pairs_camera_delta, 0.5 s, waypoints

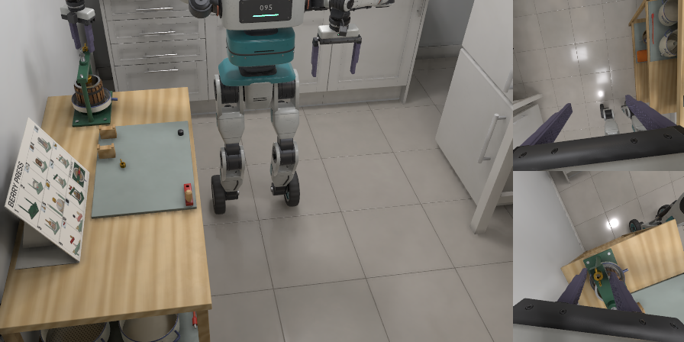R -691 -499 2252, -2 76 65, 92 27 -29, 54. L 269 -349 1955, -1 75 66, -99 10 -13, 128. Base. Camera 1354, 1 -75 -66

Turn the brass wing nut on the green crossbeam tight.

R: position x=+0 y=+0 z=+1 rotation rx=+1.2 ry=-43.5 rz=-37.7 | L: position x=+0 y=+0 z=+0
